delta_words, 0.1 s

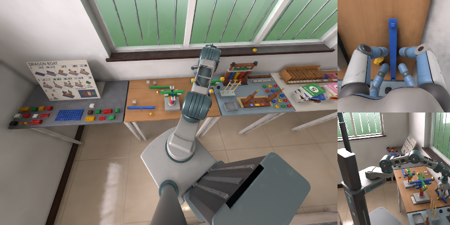R 289 764 769, 0 100 0, 64 0 77, 43, tips 0 -31 158, 31 0 157, 0 31 157, -31 0 157. Base. Head -36 61. Camera 1530, 0 88 48, 100 0 0

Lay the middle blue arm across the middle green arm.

R down 3 tipaway 0 open 1t500500500i500500500m500500500r499500500 B500500500
